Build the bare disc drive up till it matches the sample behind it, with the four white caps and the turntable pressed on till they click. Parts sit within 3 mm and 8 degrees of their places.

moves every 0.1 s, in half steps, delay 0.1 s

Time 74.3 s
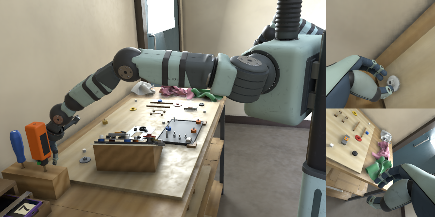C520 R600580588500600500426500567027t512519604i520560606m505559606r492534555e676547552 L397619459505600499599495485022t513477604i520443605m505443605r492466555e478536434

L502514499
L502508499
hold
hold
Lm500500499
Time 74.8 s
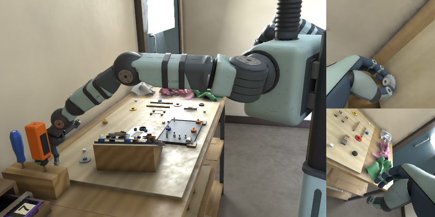C520 R600580588500600500426500567027t512519604i520560606m505559606r492534555e676547552 L397622459505600499599495485023t513478604i520443605m505443605r492466555e478538434

hold
Lt500498500i500503500m500504499
Lt500496500i500499500m500504500
Li500499500m500502500
Lt500496500m500498500
Lt500499500
Lt500498499i499502499m500503499
Lt500494498i499504499m500505499r500500498
Lt500496499i500503500
Li500502500r500500498
Lt500494499r500500498
Lr500500498
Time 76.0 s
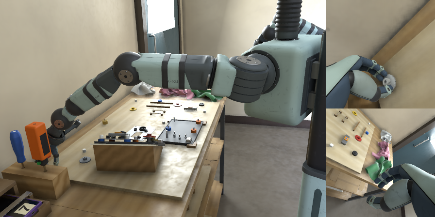C520 R600580588500600500426500567027t512519604i520560606m505559606r492534555e676547552 L397622459505600499599495485019t513476604i520444605m505445605r492466552e478538434

Lt501493499i500502500m500504499r500500498
L501496497t501493498r500500498
L501490497r500500498
L501480497t500494498r500500498
L502472499t500498500r500499498
L502470499t499500500m500501500
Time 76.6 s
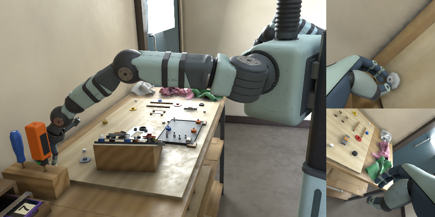C520 R599580588500600500426500567027t512519604i520560606m505559606r492534555e676547552 L397618459505600499599495485010t513470603i520446605m505449604r492465549e478535433

L502474499t499505501m500499501r500501506
L501480497t499501501i500503500m500503501
L501490497t500499501i500504500
Lm500504500
Lt500496500i500504500m500505500
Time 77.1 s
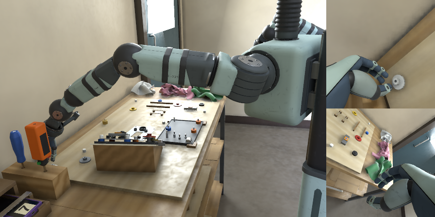C520 R600580588500600500426500567027t512519604i520560606m505559606r492534555e676547552 L397614459505600499599495485008t513471604i520450605m505451605r492467555e479532433

Lt500496500i500504500m500505500
Li500504500m500505500
Lt500496500i500504500m500504500
Lt500499500i500502500m500499500
L501500504t500505500i500495500m500492500
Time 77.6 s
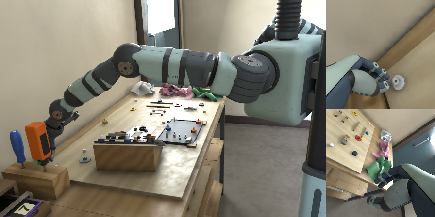C520 R600580588500600500426500567027t512519604i520560606m505559606r492534555e676547552 L397615459505600499599495485000t513467604i520455605m505457605r492466555e479532433

L500502513t500510500i500490500m500488500
L499502517t500511500i500489500m500488500
L499502517
L501502510
hold
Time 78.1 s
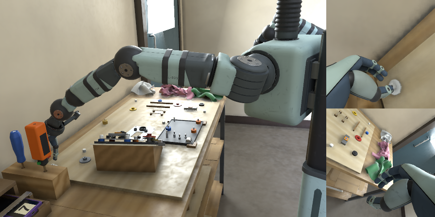C520 R600580588500600500426500567027t512519604i520560606m505559606r492534555e676547552 L397615463505600499599495485022t513478604i520444605m505443605r492466555e479534436

hold
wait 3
L503504491
L506508486499500498500
L506512487
L504516492
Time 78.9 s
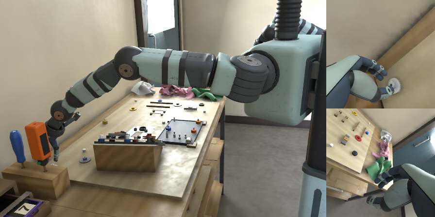C520 R600580588500600500426500567027t512519604i520560606m505559606r492534555e676547552 L397617461506600499599494485023t513478604i520443605m505443605r492466555e479535435

L501520497
L502518499
L502514499
L501510497
L502506499
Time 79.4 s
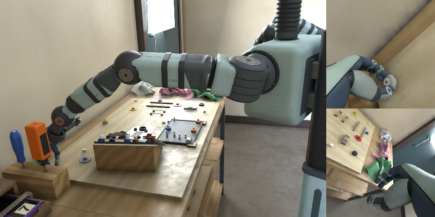C520 R600580588500600500426500567027t512519604i520560606m505559606r492534555e676547552 L397622461506600499599494485023t513478604i520443605m505443605r492466555e478538435

hold
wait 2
Lt500497500i500499500m500503500
Lt500495500m500501500
hold
Lt500496500m500499500
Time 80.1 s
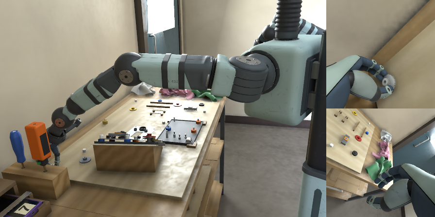C520 R600580588500600500426500567027t512519604i520560606m505559606r492534555e676547552 L397622461506600499599494485020t513475604i520442605m505443605r492466555e478539436

Lt500496500
L501500497t500496500
Lt500499500m500501500
Lt500496499i500502500m500503499
Lt501493498i500503500m500504499r500500498
hold
L501498497t501491497i499504499m500505498r500500497
L501490497
L501482497r500500498
L502474499t500495499i500501500r500500498
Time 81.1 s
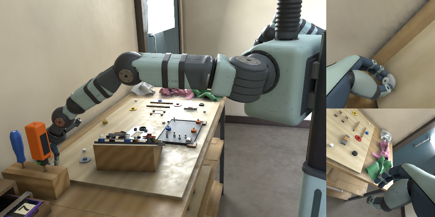C520 R599580588500600500426500567027t512519604i520560606m505559606r492534555e676547552 L397621461506600499599494485011t513469603i519445605m505446604r492466552e478537435

L502470499i500501500r500500498
L500470500m500500501r500500498
L501480497t500498500i500503500m500501501r500499498
L501490497
Lt501497499i500503499
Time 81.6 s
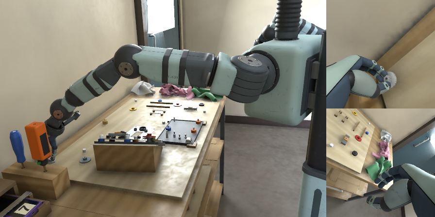C520 R600580588500600500426500567027t512519604i520560606m505559606r492534555e676547552 L397615461506600499599494485008t513468603i520445605m505448604r492466549e479533435

Lt501496499i500503499m500502500r500499499
hold
Li499503499
Lt501498500
L502498499t500499500i500501500
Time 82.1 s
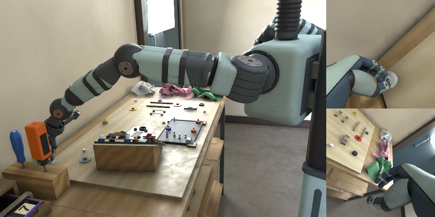C520 R600580588500600500426500567027t512519604i520560606m505559606r492534555e676547552 L397615461506600499599494485003t513465603i519448604m505450604r492465548e479533435

Lr500500501
Lt499503501i501499501m500501501r500502507
L502498499t499500502i500502501m500503501
Lm500504501r500501506
Lt500497500i500504500m500505500
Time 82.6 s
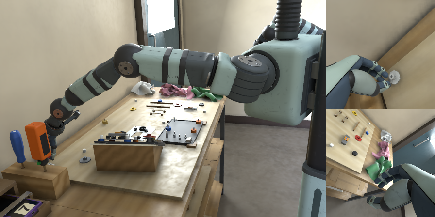C520 R600580588500600500426500567027t512519604i520560606m505559606r492534555e676547552 L397615461506600499599494485003t513466605i520449605m505453605r492467555e479533435

L498498501t500507500i500499500m500496500
L493498504t500511500i500495500m500491500
L490500507t500513500i500492500m500489500
L488500508
L492500507
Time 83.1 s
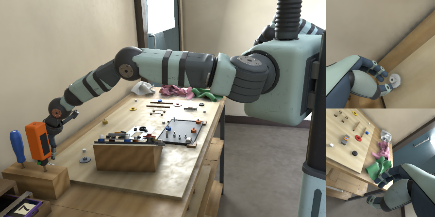C520 R600580588500600500426500567027t512519604i520560606m505559606r492534555e676547552 L395615462506600499599494485020t513476605i520444605m505444605r492466556e479536437

Lt500502500
hold
hold
hold
L499508498501500502500
L499518496
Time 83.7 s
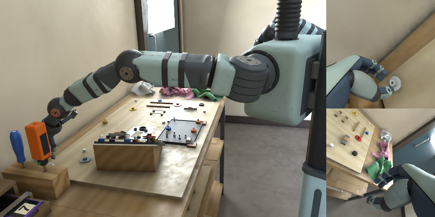C520 R600580588500600500426500567027t512519604i520560606m505559606r492534555e676547552 L394615463505600499599495485023t513478605i520443605m505443605r492466556e479538437

L501524496
L501522497
L501516497
L502510499
hold
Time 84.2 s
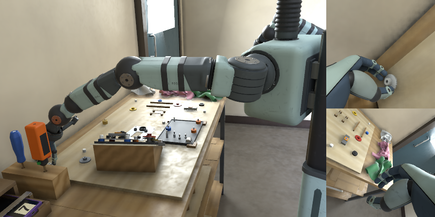C520 R600580588500600500426500567027t512519604i520560606m505559606r492534555e676547552 L394621463505600499599495485023t513478605i520443605m505443605r492466556e479542438

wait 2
Lt500496500i500503500m500504500
Lt500494500i500505500m500505500
Lm500505500
Lt500495500i500505500m500506500
Lt500495500i500505500m500505500
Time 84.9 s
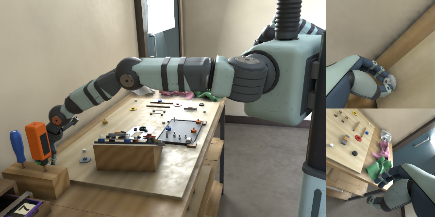C520 R600580588500600500426500567027t512519604i520560606m505559606r492534555e676547552 L394621463505600499599495485013t513473605i520447605m505448605r492466556e479542438

Lt500495500i500505500m500506500
Lt500499500i500502500m500501500
Lt500495498i499502499m500502498r500500499
Lt501490496i499504498m500503497r500500497
L501500497
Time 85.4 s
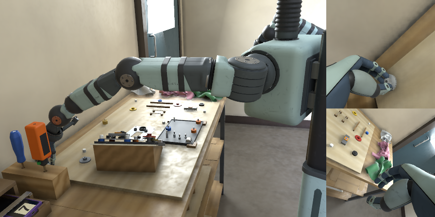C520 R600580588500600500426500567027t512519604i520560606m505559606r492534555e676547552 L394621463505600499599495485008t513471605i520450606m505452605r492466555e479542438

L501496497m500504498
L503488497i499505499m500504499r500500498
L503480497r500500498
L502472499t501492498i499506498r500500498
L502472499
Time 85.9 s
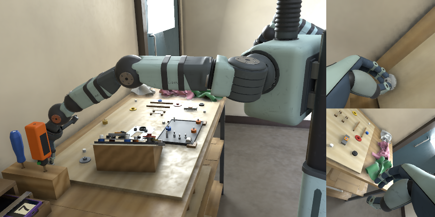C520 R600580588500600500426500567027t512519604i520560606m505559606r492534555e676547552 L394618463505600499599495485007t513470604i520450606m506452605r492466551e479539437

L502472499r500500498
L501480497
L501490497
Lt501491497i499504499r500499498
hold
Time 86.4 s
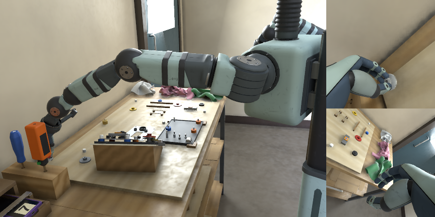C520 R600580588500600500426500567027t512519604i520560606m505559606r492534555e676547552 L394613463505600499599495485005t513470604i520452605m506453605r492466549e479536437

Lm500502499
Lr500499499
Lt499508502i501496501m500495501r500501508
L498500501t499512502i501492501m500491501
L495502504t499514502i501490501m500489501
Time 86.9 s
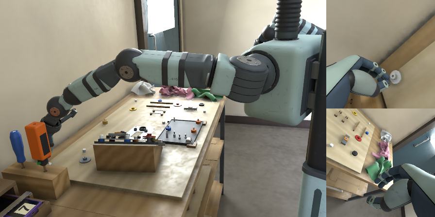C520 R600580588500600500426500567027t512519604i520560606m505559606r492534555e676547552 L394613463505600499599495485005t513469603i520451605m506451605r492466553e479537437

L495506504
L495506504i500496500
L493504504
L493502504m500499500
L492504502
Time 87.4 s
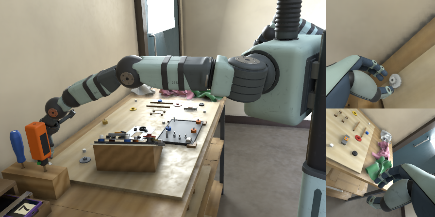C520 R600580588500600500426500567027t512519604i520560606m505559606r492534555e676547552 L392615465505600499599495485022t512478604i520444605m506444605r492466556e479542439

L494504502
L498510501
L500516500
L502518499
L504516499
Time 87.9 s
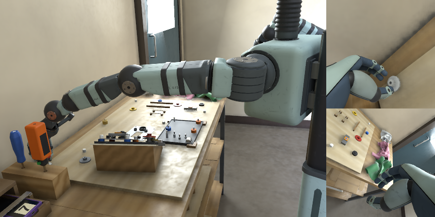C520 R600580588500600500426500567027t512519604i520560606m505559606r492534555e676547552 L390618465505600499599495485022t512478604i520444605m506443605r492466556e479549441

L503512497
L501508497
hold
hold
hold
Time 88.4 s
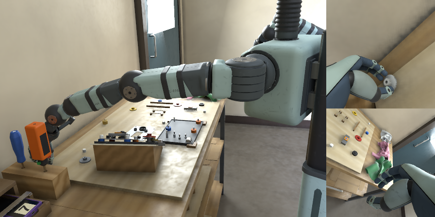C520 R600580588500600500426500567027t512519604i520560606m505559606r492534555e676547552 L390621465505600499599495485022t512478604i520444605m506443605r492466556e479552441

hold
hold
L503498497
L505498496
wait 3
Lt500497500i500503500m500503500
Li500501500m500501500
Lt501493498i499503499m500503499r500500498
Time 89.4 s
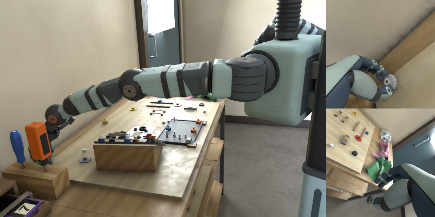C520 R600580588500600500426500567027t512519604i520560606m505559606r492534555e676547552 L391621465505600499599495485020t512477604i520445605m506444605r492466556e479551441

Lt500498500i500502500m500502500r499500500
Lt500498500m500501500r499500500
Lt500496499i500503499m500502499r500500499
Lt500501500i500501500m500501500r501500500
hold
L505498496i500498501m500498501r500500501
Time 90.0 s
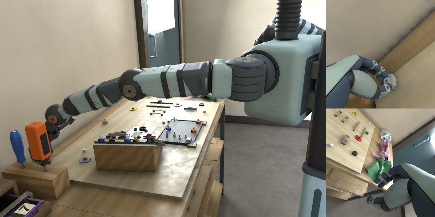C520 R600580588500600500426500567027t512519604i520560606m505559606r492534555e676547552 L391621465505600499599495485012t513472604i520448605m506447604r492466555e479551441

L511498494t500497500i500501500m500501500r499500500
L515500493t500501500i500499500m500500501
L517500495t500499500i500501500m500501500
L513500494t500502500i500499500r500500501
L507500496t500501501
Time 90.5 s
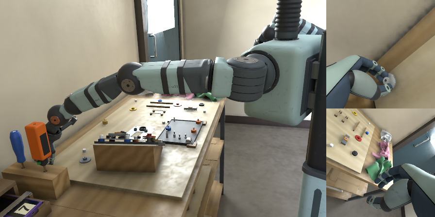C520 R600580588500600500426500567027t512519604i520560606m505559606r492534555e676547552 L393621464505600499599495485013t513473604i520447605m506447605r491466555e479544439

L503502497
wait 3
Lt500498499
Lt500494499i500501500m500502500r501500499
L503500497501500504500t501490497i499503499m500503499r501500497
L504502499503500510500
L506500498501500510500i499504499m500503499
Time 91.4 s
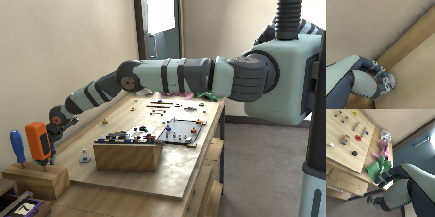C520 R600580588500600500426500567027t512519604i520560606m505559606r492534555e676547552 L394621464503600500599497485009t513470604i520448605m506449605r492466554e479542438

L504500499500500506500r500500498
Lt500496499i500503499r500500498
Lt500498500i500502500m499501500r500500498
Lr500500498
hold
Lt501496499i500503499m500502499r499499498
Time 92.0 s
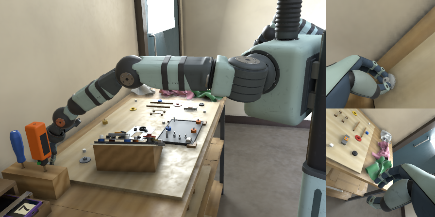C520 R600580588500600500426500567027t512519604i520560606m505559606r492534555e676547552 L394621464499600500599501485008t512470604i520448605m505450605r492466550e479541438

Lt501495498
L501500497
L501494497
L501488497t500497500m500501500
L501482497
L502480499r500500501
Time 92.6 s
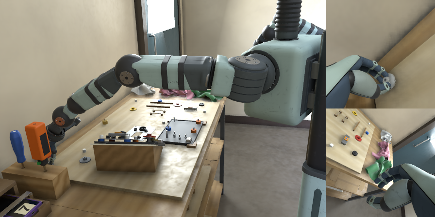C520 R599580588500600500426500567027t512519604i520560606m505559606r492534555e676547552 L394620464499600500599501485008t512470604i520448605m505450605r491465549e479539438

L502484499
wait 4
Lt501496499
L502498499
hold
hold
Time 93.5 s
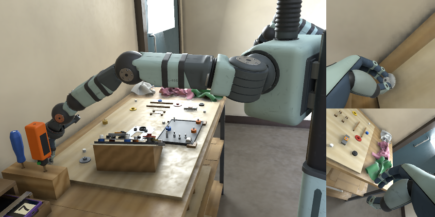C520 R600580588500600500426500567027t512519604i520560606m505559606r492534555e676547552 L394618464499600500599501485008t512469604i520448605m505450605r491465550e479538438

hold
L514486504500502500500
L530470507
L552454513500504500500
L571444519500506500500
L583438524500506500500
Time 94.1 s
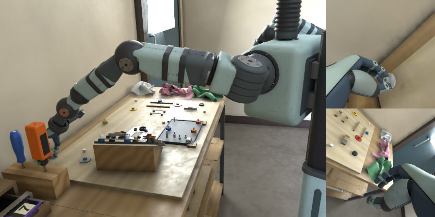C520 R599580588500600500426500567027t512519604i520560606m505559606r492534555e676547552 L402611467499600500598501483008t512469604i520448605m505450605r491465550e482523435

L586436525500508500500t501495498i499504499e531418478
L586436525499508498500t501494498m500502500r500500499e535426478
L588436525499508498500r500499499e539430483
L590444526499506498500i499505499m500502499
L595454527499506498500r500499499
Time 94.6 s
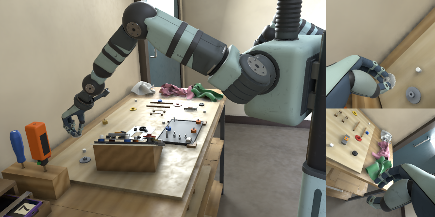C520 R600580588500600500426500567027t512519604i520560606m505559606r492534555e676547552 L425594474498600500597502476007t512469604i520448605m505451605r491465549e492502429

L600474529499508498500
L602492531500510500500
L604504530497508499500t501495499
L606508529497508499500t501496499i499504499m501500500
L606510529500510500500r500501501
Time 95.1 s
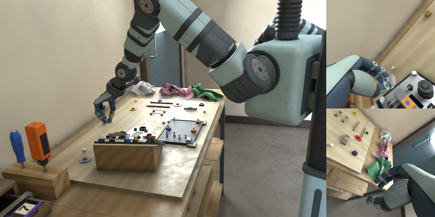C520 R600580588500600500426500567027t512519604i520560606m505559606r492534555e676547552 L452590482499600499595501469007t512469604i520449605m505451604r491464548e501492433

L606510529500510500500
L603510528499508498500
L604512530499508498500
L606512529499508498500e542492558
L603514528499508498500e547496561
